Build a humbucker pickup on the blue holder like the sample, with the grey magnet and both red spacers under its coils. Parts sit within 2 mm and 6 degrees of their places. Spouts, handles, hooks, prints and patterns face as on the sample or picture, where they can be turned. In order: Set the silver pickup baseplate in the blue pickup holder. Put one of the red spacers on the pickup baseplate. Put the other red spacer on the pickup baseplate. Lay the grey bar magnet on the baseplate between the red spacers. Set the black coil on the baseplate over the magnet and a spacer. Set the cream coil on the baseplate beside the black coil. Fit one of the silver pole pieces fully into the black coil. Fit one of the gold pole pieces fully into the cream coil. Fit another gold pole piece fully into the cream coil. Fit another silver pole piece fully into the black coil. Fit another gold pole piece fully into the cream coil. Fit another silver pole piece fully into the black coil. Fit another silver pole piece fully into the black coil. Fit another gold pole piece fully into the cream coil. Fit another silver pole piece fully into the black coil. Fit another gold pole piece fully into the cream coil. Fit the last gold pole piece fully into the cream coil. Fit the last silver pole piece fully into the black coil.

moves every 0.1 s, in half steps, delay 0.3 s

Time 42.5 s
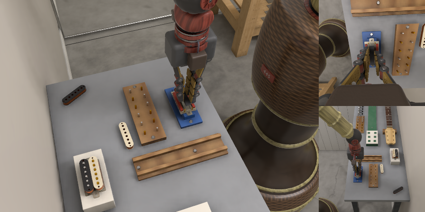C553 R515646369500600501405500469012e571493402

R500496504498500500504
hold
hold
R502498502
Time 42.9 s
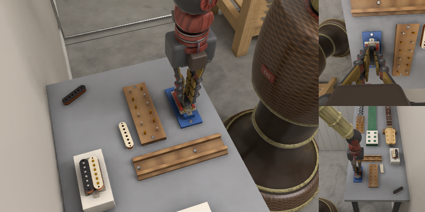C553 R515646369500600500405500469012e570493402

R500500500500502500500
R500502500
R500504502
R502504502
R502504502
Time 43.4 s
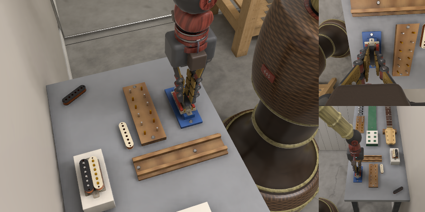C553 R515646369500600500405500469012e570493402

R500502502
R500502504
R498500504
hold
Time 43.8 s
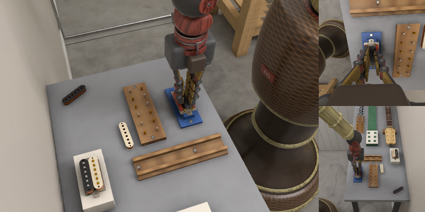C553 R515648369500600500405500470012e569494401

hold
hold
R502496504500500500510
R502496504500500500504
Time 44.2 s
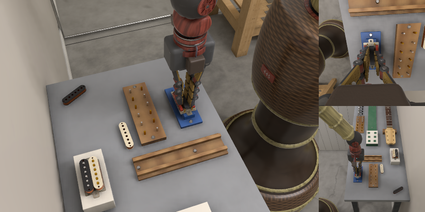C553 R515649369500600500405500470012e568495401

hold
hold
hold
hold
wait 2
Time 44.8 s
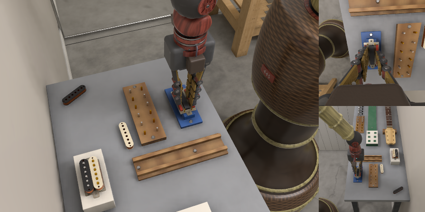C553 R515648369500600500405500470022e568494401

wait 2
R502486502500500500510
R498476502500502500500
R480466505500510502500
R460466509500520500500
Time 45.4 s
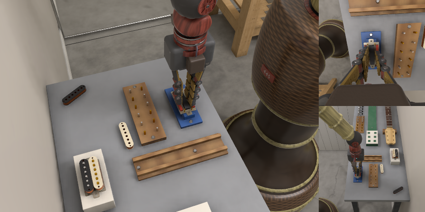C553 R515648369500600500405500470016e568494401

R435472512500528500500
R415482516500534500500
R405486516500538500500
R405490516500540500500
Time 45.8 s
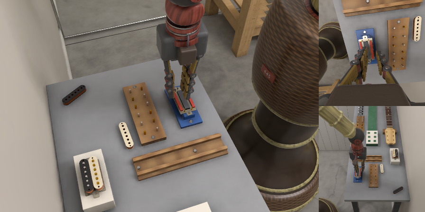C553 R509642370500600500402500479025e569493403

R403492516500540502500
R405496518500538502500
R405498518500538502500
R403500518500538502500
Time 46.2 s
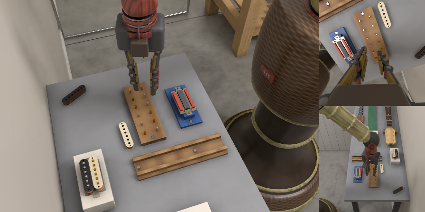C553 R489640373501600500400501507026e559497404

R403504516500540502500
R405508516500538502500
R413514516500536502500
R425520515500532502500
